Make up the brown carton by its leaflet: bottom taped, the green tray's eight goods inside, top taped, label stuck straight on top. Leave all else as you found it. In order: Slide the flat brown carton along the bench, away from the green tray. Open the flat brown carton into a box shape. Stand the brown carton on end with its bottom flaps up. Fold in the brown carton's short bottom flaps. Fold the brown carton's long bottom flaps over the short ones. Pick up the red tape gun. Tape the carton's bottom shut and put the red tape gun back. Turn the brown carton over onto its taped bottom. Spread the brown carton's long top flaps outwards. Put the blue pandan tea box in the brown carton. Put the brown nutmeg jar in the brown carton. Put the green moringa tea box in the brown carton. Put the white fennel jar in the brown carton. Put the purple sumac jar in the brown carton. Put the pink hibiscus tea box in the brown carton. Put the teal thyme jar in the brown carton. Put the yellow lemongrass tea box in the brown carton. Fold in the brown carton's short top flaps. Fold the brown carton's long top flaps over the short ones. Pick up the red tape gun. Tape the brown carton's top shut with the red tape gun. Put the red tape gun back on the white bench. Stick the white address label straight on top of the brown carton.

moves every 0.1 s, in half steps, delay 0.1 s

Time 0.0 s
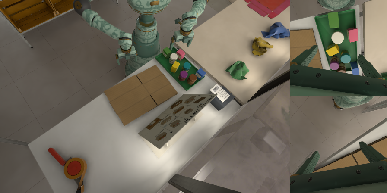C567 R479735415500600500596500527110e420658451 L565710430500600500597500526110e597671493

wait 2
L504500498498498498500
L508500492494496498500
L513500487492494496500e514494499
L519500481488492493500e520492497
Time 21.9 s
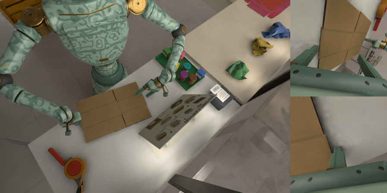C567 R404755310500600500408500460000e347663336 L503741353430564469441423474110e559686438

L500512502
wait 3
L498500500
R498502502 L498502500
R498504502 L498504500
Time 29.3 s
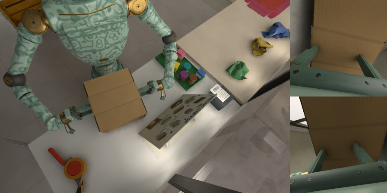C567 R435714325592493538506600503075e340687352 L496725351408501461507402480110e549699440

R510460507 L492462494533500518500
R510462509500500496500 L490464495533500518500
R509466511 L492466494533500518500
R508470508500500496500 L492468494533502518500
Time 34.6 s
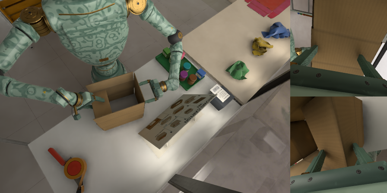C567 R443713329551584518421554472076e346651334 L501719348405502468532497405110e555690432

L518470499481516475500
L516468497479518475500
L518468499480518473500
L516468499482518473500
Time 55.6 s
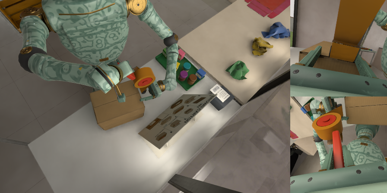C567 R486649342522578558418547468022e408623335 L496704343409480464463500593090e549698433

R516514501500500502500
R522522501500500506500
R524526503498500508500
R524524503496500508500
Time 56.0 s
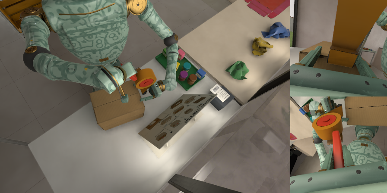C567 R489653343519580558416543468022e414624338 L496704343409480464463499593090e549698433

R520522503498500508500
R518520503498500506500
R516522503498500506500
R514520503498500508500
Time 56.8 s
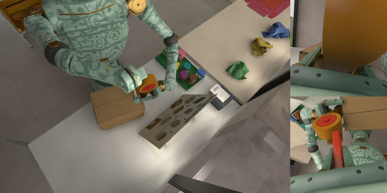C567 R495662345507585553411529465022e426625345 L496704343409480464463499593090e549698433

hold
R496498498
hold
hold
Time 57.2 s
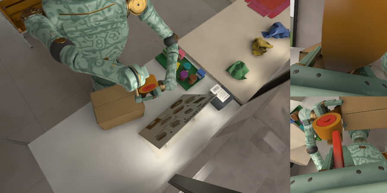C567 R496662345505585552410527465022e429625348 L496704343409480464463499593090e549698433

R492492498498500502500
R486482495500500498500
R480476493502500496500
R477474491502500496500
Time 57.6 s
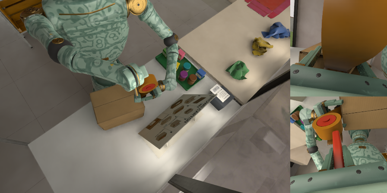C567 R495660344507585553411529465022e425624345 L496704343409480464463499593090e549698433

R473474490502500494500
R471476490502500492500
R471482490502500494500
R473486488502500494500
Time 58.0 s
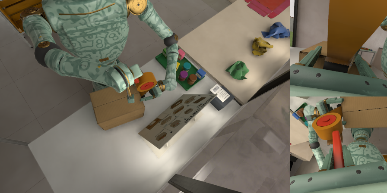C567 R490655342515582555414538466022e415623339 L496704343409480464463499593090e549698433

R473488490502500496500
R472492492502500496500
R474494492502500496500
R477496491502500496500
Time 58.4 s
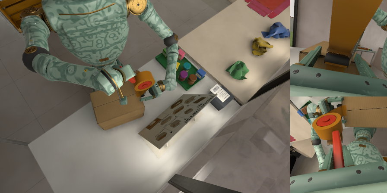C567 R486653341520580557416544468022e409624336 L496704343409480464463499593090e549698433

R479496491502500496500
R479498491502498496500
R477500491502498496500
R475502490502500496500
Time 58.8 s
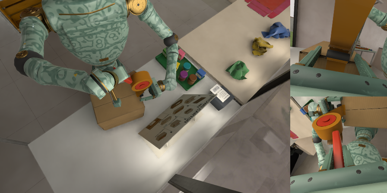C567 R482652339524577559419549468022e403625333 L496704343409480464463499593090e549698433

R473504490502500496500
R469504488502500494500
R463508484502500492500
R457510481505500490500
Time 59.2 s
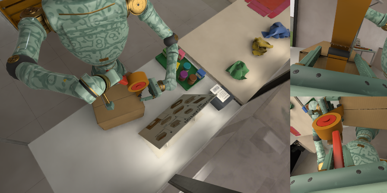C567 R475653336529574561422555470022e392629329 L496704343409480464463499593090e549698433

R453512481505500490500
R453514483505500490500
R453514483503500490500
R453514481503498490500
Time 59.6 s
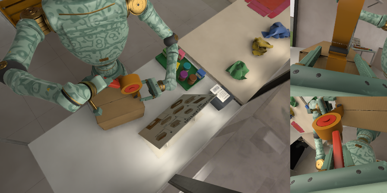C567 R466655333535569563427563472022e382633327 L496704343409480464463499593090e549698433

R451514479505498490500
R447514479504500492500
R443514479502500494500
R441514477502500494500
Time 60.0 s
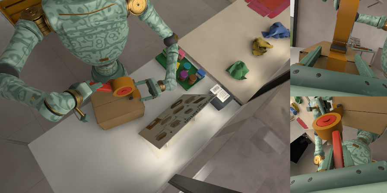C567 R455658329541563566433570474022e370638327 L496704343409480464463499593090e549698433

R441516477502500494500
R441516477502500494500
R441516477502500494500
R441516477502500494500
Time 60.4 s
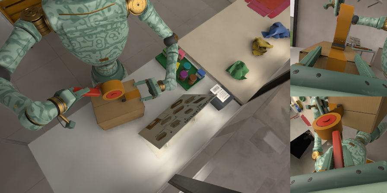C567 R440662323546557568440577477022e357643330 L496704343409480464463499593090e549698433

R441514477502500496500
R441512477500500498500
R439510476500500500500
R439508476500500500500
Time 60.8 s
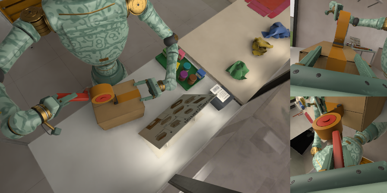C567 R427664318549552570445581478022e349644332 L496704343409480464463499593090e549698433

R439508476500502500500
R439508476
R439508474500500502500
R441508475500500502500
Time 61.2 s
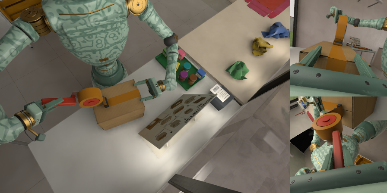C567 R415666313551550570447582480022e345644334 L496704343409480464463499593090e549698433

R445506477498500502500
R447504479498502502500
R455500481
R463496482
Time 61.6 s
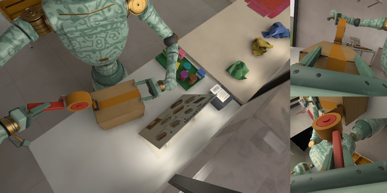C567 R402667309552548570449584480022e343642335 L496704343409480464463499593090e549698433

R467496484
R473496486
R477506491
R484514493
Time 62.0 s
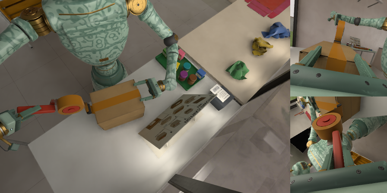C567 R394667305551551569447582479022e343639336 L496704343409480464463499593090e549698433

R498518498
R510520503
R518516507
R523510509
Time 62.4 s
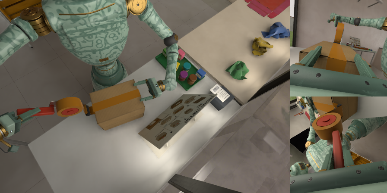C567 R393671304551551569446582479022e343641335 L496704343409480464463499593090e549698433

R525508510
R523510509502498498500
R518516507
R514518505
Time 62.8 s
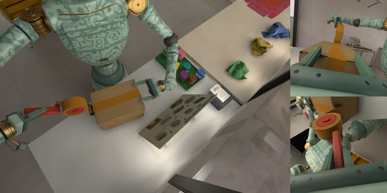C567 R398674306550552569446581479022e343644335 L496704343409480464463499593090e549698433

R510510505502500494500
hold
hold
hold
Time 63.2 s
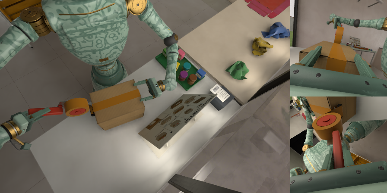C567 R399677307549554569444580478022e343645335 L496704343409480464463499593090e549698433

R514488505502500498500
R522478507500500504500
R529472512498500508500
R533472512495500510500
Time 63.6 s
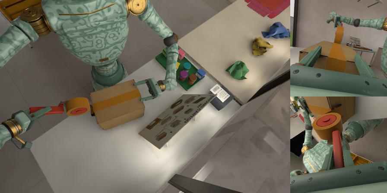C567 R401675308546558568439576476022e343643335 L496704343409480464463499593090e549698433

R533472512495500512500
R533472512497500512500
R531476512497500510500
R527482510498500506500
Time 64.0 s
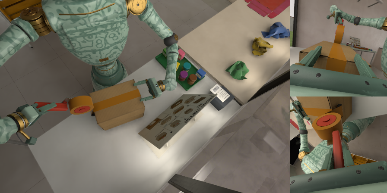C567 R408669310535569564428563472022e346638334 L496704343409480464463499593090e549698433

R520490507500500500500
hold
hold
hold
R490496495505500488500 L504500502503500486500
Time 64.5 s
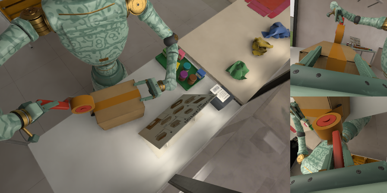C567 R410668311533571563425560471022e347637333 L496704343409480464463499593090e549698433

R473492490505500484500 L510488505507500478500
R442478491507500484500 L516470507514500475500
R420466495505500484500 L518460507521500475500
R418468497497502480500 L518464507527496484500
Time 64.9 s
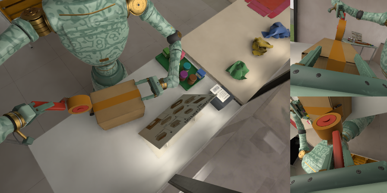C567 R404666309537566565430566473022e344637335 L498701343407494463463498593090e555692435

R430482494489504479500 L516474507530492494497
R457512481479504485500 L514480505534492500500
R484540469471504488500 L512486503534492502500
R496556462467504490500 L512490503534490504500
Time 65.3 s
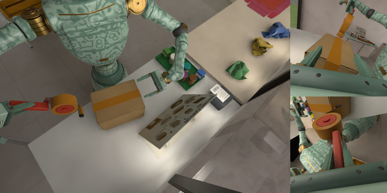C567 R389665306548568556439571466022e333638342 L502695345409511459458476587087e562680439

R498558460466506492500 L510490505534490506500
R498558462466506492500 L510488505534490504500
R498558462465504490500 L510488505534490504500
R500556460465504490500 L510488505532492504500
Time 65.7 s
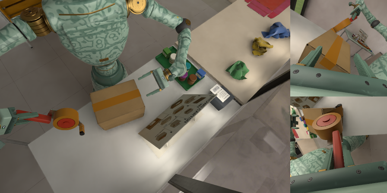C567 R389677298553576537440565453022e330642344 L504693345412518456453456577087e565676440

R498556460464504492500e481518517 L510490507532492504497
R498556460464504492500 L512490505534490504500
R498554460465504490500 L512488505534490504500
R498554460465506490500 L510488507534490504500
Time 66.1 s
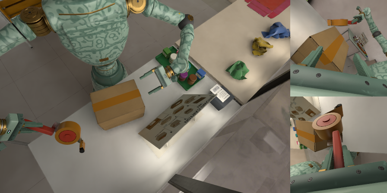C567 R389690289559580513441553439022e326647348 L506691346414526456450437559084e567670441

R498554458464506492500 L510490507534490506500
R498554460462504492500 L510490507534492506500
R498552460462504492500 L510488507534492504497
R498552460464504492500 L510488507534490504497
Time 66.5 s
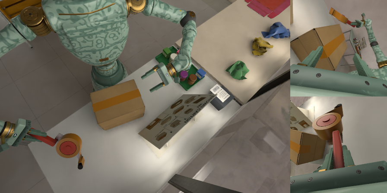C567 R389704278564576486441537428022e322654352 L509688347416536458449421534084e569664441

R498550460464504492500 L510490507534490504500
R498550462462504492500 L510490507534492504500
R500550462462504492500 L510488507532492504500
R500552462462504492500 L510486507532490504500
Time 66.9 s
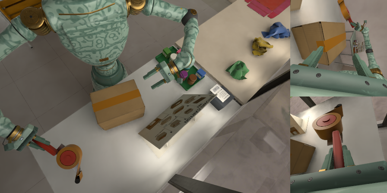C567 R388715269567565464439520423022e322661353 L511686348418543463450414509081e569661440

R500554462462506492500 L510488507534490504500
R500566466466504492500 L510490507530492504500
R498582472472504494500 L508492504522494503500
R499594484 L504496504512496501500
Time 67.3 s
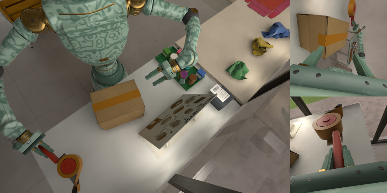C567 R388727262568551448437505422022e326672354 L513684349419549467453413487081e570659439

R500594496494502498500 L500498502504500500500
R502572502
R502550504498500500538
R502526502
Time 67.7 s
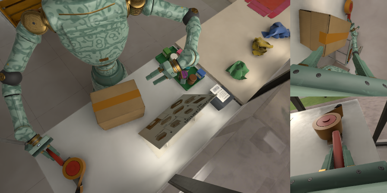C567 R388746259568547444436501423022e337687354 L513683349419550469453413482081e570658438

R502512502
hold
hold
hold
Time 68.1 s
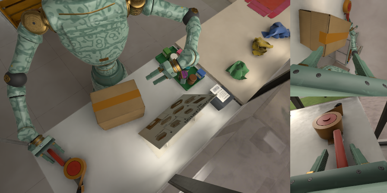C567 R388750260568547444436500423060e340689354 L513683349419550469453413482081e570658438

hold
hold
R500484500 L498508500510496507500
R500462500 L496518500521490513500
R500434500 L494528500533484520500
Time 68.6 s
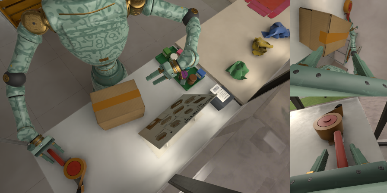C567 R388748259568547444436500423060e339689354 L513685349418549470457413476081e570659438

R502412502500500498500 L492536500543480525500e497510490
R505406510510498497500 L492540498548480529500
R513414521524496493505 L492540498548480529500
R522444533541492488500 L492542498548478529500
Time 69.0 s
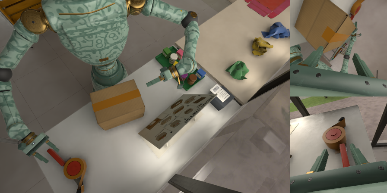C567 R389727262570550448437508423065e327673353 L511694349413541473482422440081e568663435

R527474544551490485503 L492542498546478529500
R531486546557488485500 L492542498547480527500
R533488546559488483503 L492540498549480527500
R533488548559488483500 L492540498548478529500
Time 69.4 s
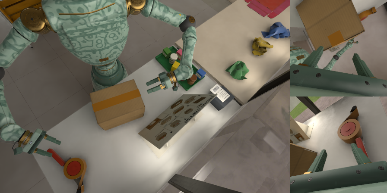C567 R396723271579557476446546429071e329668349 L510703348409532472508449415081e567668433

R533486548557488483504 L494540498546478529500
R533484548557488483500 L492542498546478529500
R533484548559490485500 L492540500547480527500
R531484546559492487500 L494532500537484520500
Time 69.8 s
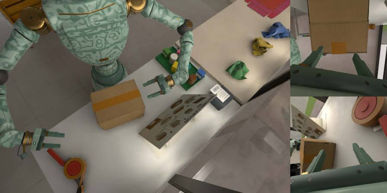C567 R403720282586551507458578453075e336668344 L508712347408523467531486406081e565674433

R531484546559494489504 L494522500525488516500
R531486544559498491500e529502482 L498512500514494509500
R530488542558502495500 L500502500
R530490542560506502500
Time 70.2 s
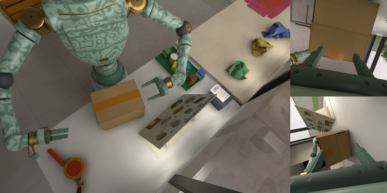C567 R409717290588539527463592487079e341669341 L508715347409520464536500407081e564675433

R530490542560508506500
R528492540558510507500
R528496536555514511500
R526498534555516515500
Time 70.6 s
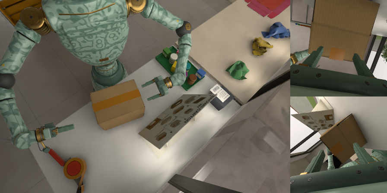C567 R416716300589528536459584536079e341670341 L507715347409520465536500407081e564675433

R526498534555516517500
R526498534555514517500
R526498534555514517500
R526498534555516517500
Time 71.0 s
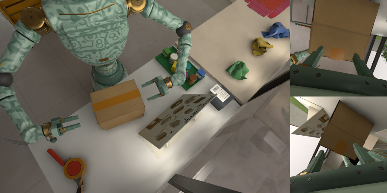C567 R421716306589525537455559567079e339670342 L507715347409520465536500407081e564675433

R526498536555516517500
R526498536555516517500
R524498531553516517500
R519498525543512515500e494490500
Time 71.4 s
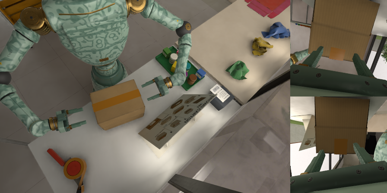C567 R427715314591522536460520589079e337670344 L507715347409520465536500407081e564675433

R513498519529508510500
R507498510516504505500
hold
hold
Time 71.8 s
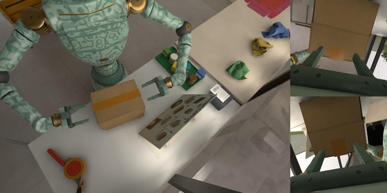C567 R429715317591521536464499593079e336668344 L507715347409520465536500407081e564675433

hold
R506508502 L492508500
R514516505500498500500 L486516499500498500500
R520524507 L480522497
R523524509500498500500 L476524497500498500500
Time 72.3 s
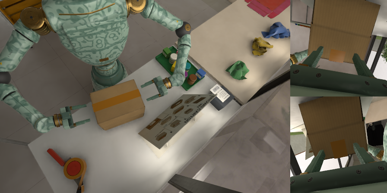C567 R431717317591521536463499593079e337670344 L506717347409520464537500407081e563677433

R523518509 L474520494
R522510507 L476510495500498500500
R520504507 L480504495
R516502507 L484500495
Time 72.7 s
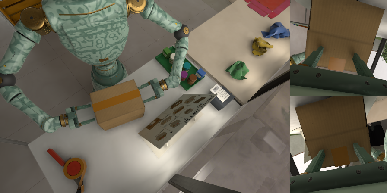C567 R436721319590521537462499593079e341673342 L500721345409520463538500407081e561680431

R508500504 L490500497
R504500504500498500500
hold
hold
